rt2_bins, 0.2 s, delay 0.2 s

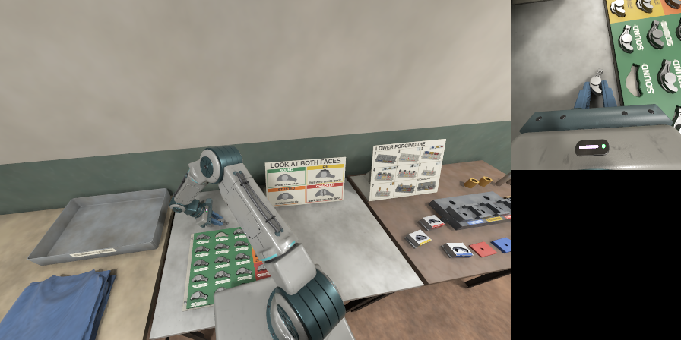R 495 186 17, -8 -61 -78, -99 13 -1, 20. Base. Camera 4 131 787, 71 -18 -68, -24 -97 0

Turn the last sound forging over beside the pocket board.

0 128 128 128 139 127 128 214 128 128 128
